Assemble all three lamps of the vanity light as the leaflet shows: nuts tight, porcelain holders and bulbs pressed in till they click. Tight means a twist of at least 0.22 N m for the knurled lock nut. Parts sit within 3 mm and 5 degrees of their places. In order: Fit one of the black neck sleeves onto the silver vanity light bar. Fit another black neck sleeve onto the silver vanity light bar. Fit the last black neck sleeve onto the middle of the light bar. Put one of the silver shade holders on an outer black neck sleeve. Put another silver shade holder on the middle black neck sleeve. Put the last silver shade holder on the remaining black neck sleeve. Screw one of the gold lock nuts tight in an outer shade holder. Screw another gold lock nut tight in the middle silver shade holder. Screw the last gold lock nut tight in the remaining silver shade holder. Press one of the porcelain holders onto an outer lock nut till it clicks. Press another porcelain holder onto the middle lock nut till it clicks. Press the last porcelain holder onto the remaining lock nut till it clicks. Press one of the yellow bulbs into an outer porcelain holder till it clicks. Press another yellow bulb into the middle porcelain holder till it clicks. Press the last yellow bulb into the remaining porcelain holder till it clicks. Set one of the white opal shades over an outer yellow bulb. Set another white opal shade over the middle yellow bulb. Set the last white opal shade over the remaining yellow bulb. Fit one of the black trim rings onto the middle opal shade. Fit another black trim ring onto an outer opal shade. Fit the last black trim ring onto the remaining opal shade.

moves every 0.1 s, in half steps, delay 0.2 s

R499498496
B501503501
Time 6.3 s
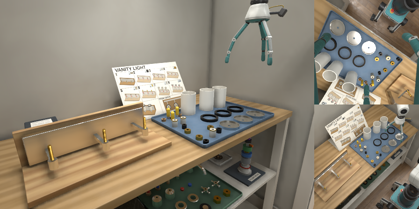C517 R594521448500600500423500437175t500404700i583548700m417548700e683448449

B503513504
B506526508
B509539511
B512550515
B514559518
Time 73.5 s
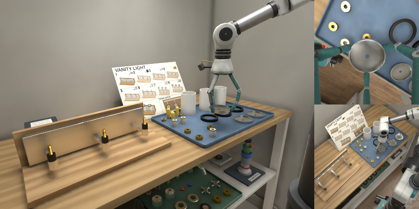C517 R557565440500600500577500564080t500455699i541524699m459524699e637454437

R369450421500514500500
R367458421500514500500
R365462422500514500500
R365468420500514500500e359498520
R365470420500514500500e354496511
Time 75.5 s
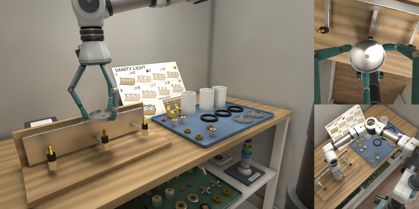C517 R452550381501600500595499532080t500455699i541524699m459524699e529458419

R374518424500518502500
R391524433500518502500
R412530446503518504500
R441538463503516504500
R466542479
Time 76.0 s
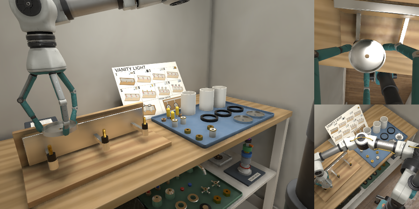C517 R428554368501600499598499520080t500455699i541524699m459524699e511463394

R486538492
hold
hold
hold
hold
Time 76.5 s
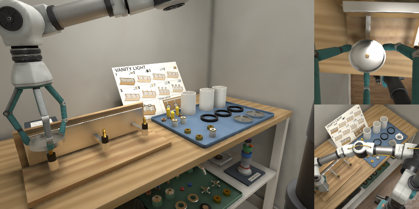C517 R423560365500600500599500516080t500455699i541524699m459524699e508467386

hold
R502498498
hold
hold
Rm519490497
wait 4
R504498499
hold
hold
hold
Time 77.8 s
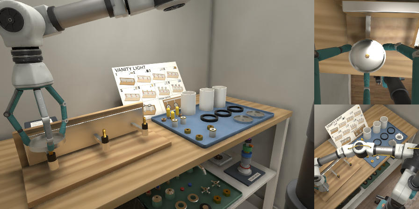C517 R424561366500600500599500516080t500455699i541524699m459524699e509467387

hold
R502500498
R502502500
R500512500
R500518500
R502516498
hold
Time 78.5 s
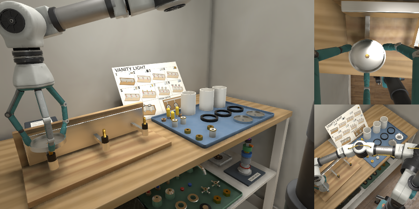C517 R424562366500600500599500516080t500455699i541524699m459524699e509468386

R502502498500500500500
hold
hold
hold
R502510498
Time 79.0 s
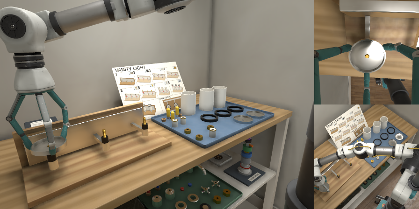C517 R424564366500600500599500516080t500455699i541524699m459524699e509469386

R502524498
R502532498
R502530498
R502520498
hold
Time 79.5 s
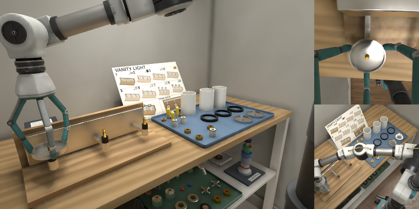C517 R424568366500600500599500516080t500455699i541524699m459524699e508472384

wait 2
R502500498t500509499i485493498m515492498
Rt500503500i495498500m505497500
Rt500499500i501500500m499500500
Rt500499500i501500500m499501500
Rt500498500i502501500m499501500
R502496498t500498500i502501500m498501500
R502478498t500493500i505503500m495503500
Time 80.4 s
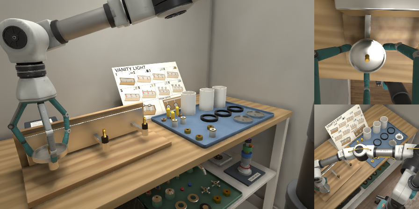C517 R424569366500600500599500516084t500453699i543525699m457525699e508472383

R506458501500498500500t500491500i506504500m493504500
R522440510500494500500i504502500m495502500
R544430523500490500500m498501500
R578434542500486498500
R603442558500484498500
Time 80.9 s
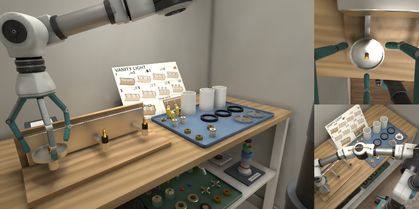C517 R425564367500600500598500517100t500444699i549528699m451528699e510468390

R623454568500484498500
R632464575500484498500
R637474576500486498500
R639482576500486498500
R639486576500488498500
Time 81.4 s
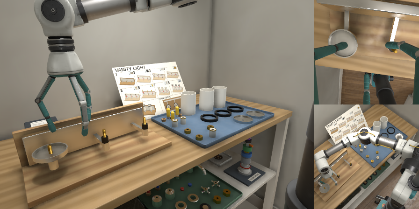C517 R445554378499600501596500527100t500444699i549528699m451528699e527460416

R638490574500488498500
R636492574500488498500
R636496574500488498500
R636498574499488496500e633486567
R636500574499488496500e636484558
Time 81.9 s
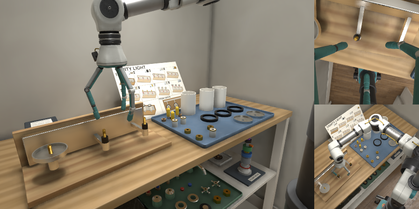C517 R471552394499600501594501535100t500444699i549528699m451528699e551457435

R636502574499490496500e638484550
R636504574500490498500
R634504575500490498500
R636506574500490498500
R634506575500490498500
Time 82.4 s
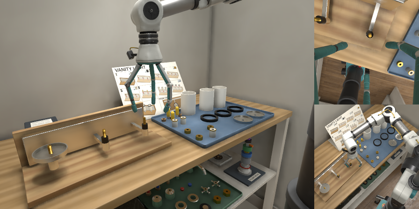C517 R497553409500600500591500542100t500444699i549528699m451528699e578454444

R636510574500490498500
R634512575500488500500e656490496
R636512572500488500500e656492486
R634514575500488500500
R636516572500490498500
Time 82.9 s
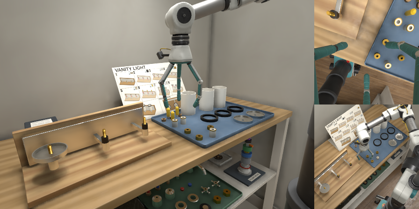C517 R523555424500600500587500549100t500444699i549528699m451528699e607453446

R634518575500490498500
R634518573502490498500
R634522575502488500500
R634524573502488500500
R634526573500488500500
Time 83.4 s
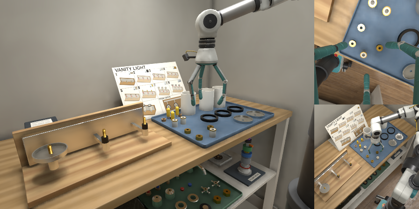C517 R549558439500600500584500555100t500444699i549528699m451528699e634453438

R632528573500488500500
R632532573500488498500
R630536573502488500500
R630544571502486498500
R625550568502486500500
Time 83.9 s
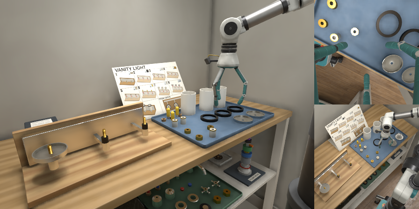C517 R575564453500600499579500562100t500444699i549528699m451528699e653453428

R610560560502484500500
R589564548502486500500
R560562532502488500500
R533554517
R513536506500494500500
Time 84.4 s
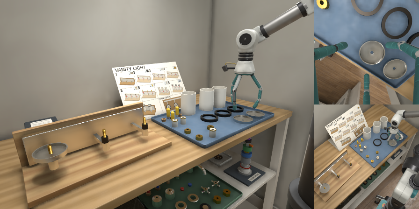C517 R596575465500600500573500569100t500444699i549528699m451528699e658453424

hold
hold
R499500496502500500500
hold
hold
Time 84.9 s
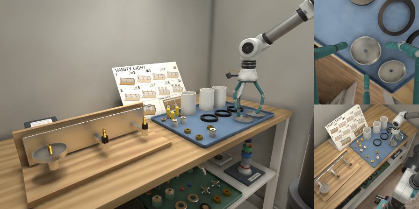C517 R599581467500600499570500571100t500444699i549528699m451528699e656454425

R499496496
R499500496
R499516494
R499536492
R499548492
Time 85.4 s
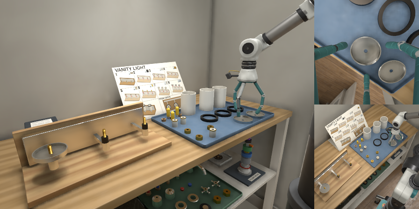C517 R599582467500600500571500571100t500444699i549528699m451528699e656454425

R499548494e471510523
R501534496
hold
hold
hold
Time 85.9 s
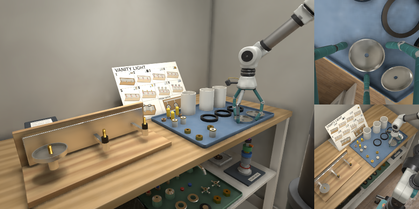C517 R599590467500600500571500571100t500444699i549528699m451528699e652456428

hold
hold
hold
hold
R497496494
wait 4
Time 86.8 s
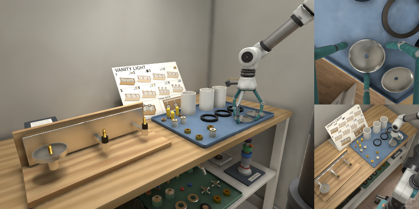C517 R599590466500600500571500571100t500444699i549528699m451528699e652456428

Rt500503500i497499500m503498500
Rt500506500i495498500m504497500
Rm504497500
Rt500505500i496497500m504497500
Rt500505500i496497500m505498500
Rt500505500i496497500m505498500
Rt500505500i496497500m505498500
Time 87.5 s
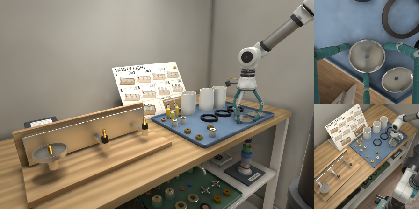C517 R599590466500600500571500571087t500450699i543525699m456525699e652456428

Rt500501500i499499500m501499500
Rt500506499i492496499m508495499
Rt500511499i485492498m515491498
R499494496t500515498i480489497m519489497
R497476496500502500500
R493454493m519490497
R480424487500506500500
R461402476500510500500
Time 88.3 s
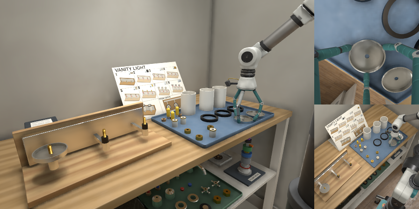C517 R599589466500600500571500571080t500455699i541524699m458524699e653455428

R439392464500514500500
R419392453500514500500
R401404444498514500500
R390414440500514500500
R381428435500514500500
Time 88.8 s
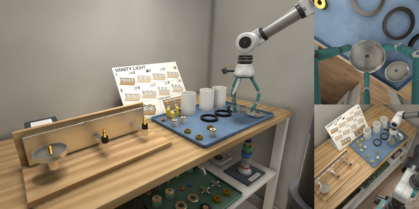C517 R589572461500600500576500566080t500455699i541524699m459524699e656453425

R377438432500514500500
R375446430498514500500e427498549
R374452428498512498500e416492553
R372458428498512498500
R370462427500512500500
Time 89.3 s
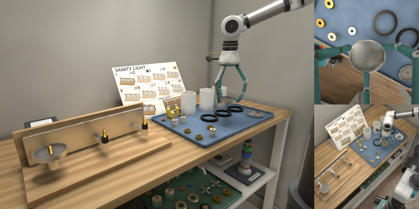C517 R566559449500600500581500558080t500455699i541524699m459524699e645452433

R370466427500512500500
R370470425500512500500
R370474425500512500500
R368478425500512502500e370494532
R368480425500512502500e366496525
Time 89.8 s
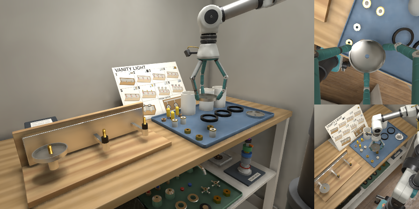C517 R541553436501600500586500551080t500455699i541524699m459524699e622451443

R368482425500512502500
R368486425500512500500
R368488425500512500500
R368490425500512502500
R368492425500512502500e357506482
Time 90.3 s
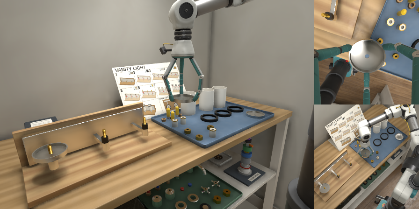C517 R516550423500600500590500544080t500455699i541524699m459524699e594451446

R368494425500512502500i481490497m520490497
R368496425500512502500
R368502425500512502500
R368504425500514502500
R368508425500514502500
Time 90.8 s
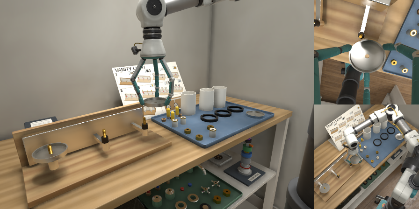C517 R490549409500600500593500537080t500455699i541524699m459524699e566453441

R368510425500516502500
R376516428500516502500
R387522434500516502500
R410528446500516502500
R432534461500514502500
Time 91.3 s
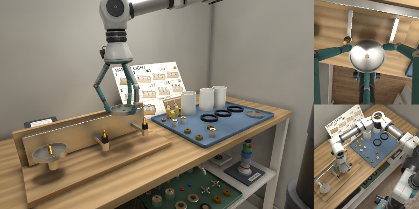C517 R465551396500600499596500527080t500455699i541524699m459524699e542457429

R459538474500510502500
R480540487
R493528495i480491497m520490497
hold
hold
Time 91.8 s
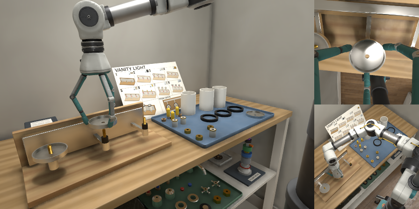C517 R454559390500600499598500520080t500455699i541524699m459524699e534463422

R501500496
hold
hold
hold
hold
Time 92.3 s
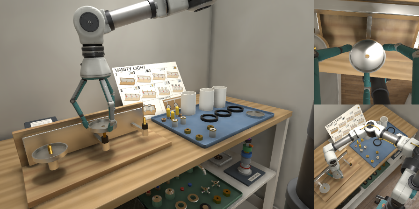C517 R454560389500600499598501520080t500456699i541524699m459524699e534463422

R500498498
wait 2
R500500500
R500502502
R500506502t500512499m520491497
R502508500
R502512498
R501514496
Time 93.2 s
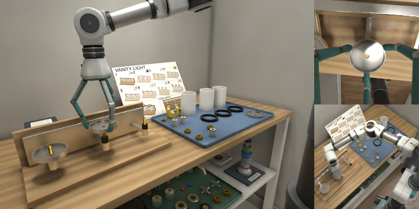C517 R454561390500600499598501520080t500456699i541524699m459525699e534464422

R501512496
hold
hold
hold
hold
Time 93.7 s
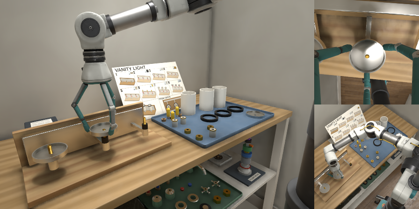C517 R454563390500600499598501520080t500456699i541524699m459525699e534465422

R500512498502500500500
R500524498
R500534498
R500532498
hold
R502510498
